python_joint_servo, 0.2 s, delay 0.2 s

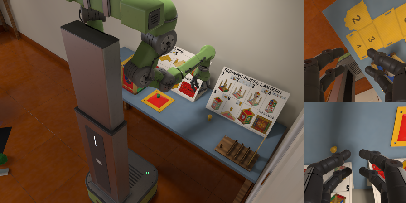R joints 14 -36 78 63 132 133 29, 415 -274 231, 0 2 -100, 3 100 2, 13, tips 19 -15 147, 18 15 147, -18 15 147, -18 -15 147. L joints 50 -20 76 56 120 147 -143, 337 505 282, 0 0 -100, 84 -55 0, 39, tips 18 28 146, 18 -27 147, -18 -27 147, -18 27 147. Torso joints 847. Base. Camera -667 -729 1160, 59 44 -68, 62 -78 4
right.servo_j([0.240, -0.633, 1.368, 1.101, 2.298, 2.329, 0.509])
right.gripper.move(0.013)
right.move_thumb(0.019, -0.015, 0.147)
right.move_index(0.018, 0.015, 0.147)
right.move_middle(-0.018, 0.015, 0.147)
right.move_ring(-0.018, -0.015, 0.147)
left.servo_j([0.877, -0.340, 1.320, 0.981, 2.099, 2.573, -2.498])
left.gripper.move(0.039)
left.move_thumb(0.018, 0.028, 0.146)
left.move_index(0.018, -0.027, 0.147)
left.move_middle(-0.018, -0.027, 0.147)
left.move_ring(-0.018, 0.027, 0.147)
torso.move(0.847)
base.move(0.000, 0.000, 0.000)

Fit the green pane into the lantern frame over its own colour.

right.servo_j([0.528, -0.595, 1.407, 0.996, 2.320, 2.286, 0.242])
right.gripper.move(0.014)
right.move_index(0.018, 0.014, 0.146)
right.move_middle(-0.018, 0.014, 0.146)
right.move_ring(-0.018, -0.015, 0.146)
left.servo_j([0.876, -0.340, 1.320, 0.981, 2.099, 2.573, -2.497])
left.move_index(0.018, -0.028, 0.147)
left.move_middle(-0.018, -0.028, 0.147)
left.move_ring(-0.018, 0.028, 0.147)
